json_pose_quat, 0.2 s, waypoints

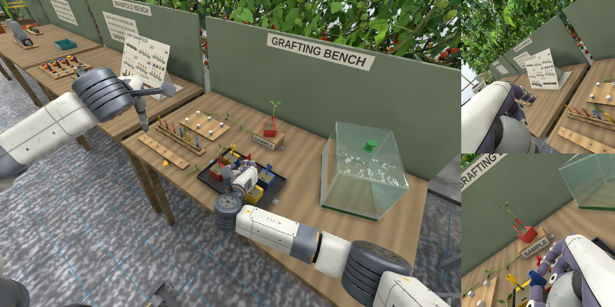R 609 127 130, 76 56 -32, 59 -81 -1, 6, tips 17 31 107, 18 60 107, 7 45 65, -10 42 58, -22 41 53. L 549 375 343, 35 18 -92, -81 -43 -40, 72, tips 15 13 123, 15 -105 123, 6 -43 74, -10 -40 66, -22 -39 59. Base. Head 15 45. Camera 129 21 666, 68 18 -71, 26 -97 0
{"right": {"position": [0.609, 0.127, 0.130], "rotation": [0.186, -0.773, -0.248, -0.554], "gripper": 0.006, "thumb": [0.017, 0.031, 0.107], "index": [0.018, 0.060, 0.107], "middle": [0.007, 0.045, 0.065], "ring": [-0.010, 0.042, 0.058], "little": [-0.022, 0.041, 0.053]}, "left": {"position": [0.549, 0.375, 0.343], "rotation": [0.173, -0.840, 0.503, -0.107], "gripper": 0.072, "thumb": [0.015, 0.013, 0.123], "index": [0.015, -0.105, 0.123], "middle": [0.006, -0.043, 0.074], "ring": [-0.010, -0.040, 0.066], "little": [-0.022, -0.039, 0.059]}, "base": [0.000, 0.000, 0.000], "head": [0.258, 0.784]}

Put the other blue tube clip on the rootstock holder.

{"right": {"position": [0.611, 0.131, 0.116], "rotation": [0.192, -0.753, -0.243, -0.581], "gripper": 0.000, "thumb": [0.017, 0.035, 0.105], "index": [0.019, 0.056, 0.106], "ring": [-0.010, 0.043, 0.058], "little": [-0.021, 0.041, 0.053]}, "left": {"thumb": [0.015, 0.012, 0.123], "index": [0.016, -0.106, 0.123], "ring": [-0.010, -0.041, 0.066]}}
